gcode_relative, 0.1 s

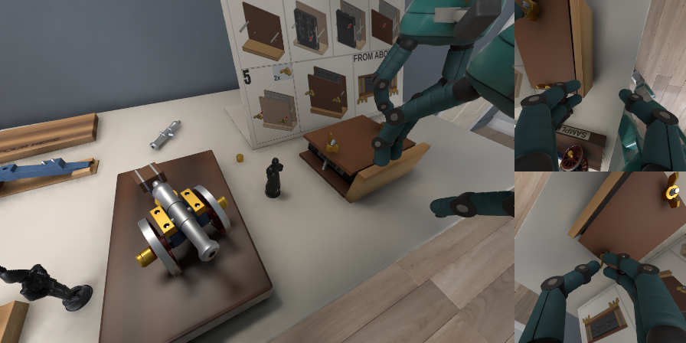R 516 -125 89, 0 -4 -100, 4 100 -4, 3, tips 0 -9 142, 12 11 145, -12 11 145. L 365 -111 80, 16 14 -98, -73 -65 -21, 55, tips 0 36 146, 12 -36 147, -12 -35 146. Base. Head 15 45. Camera 186 22 225, 68 18 -71, 26 -97 0

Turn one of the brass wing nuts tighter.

T1 G91 G1 X-1.5 Y1.5 Z-0.5 A0.0 B-0.3 C-5.9 S13.1
T2 G91 G1 X-0.4 Y-0.1 Z-0.5 A0.0 B0.0 C0.0 S55.8
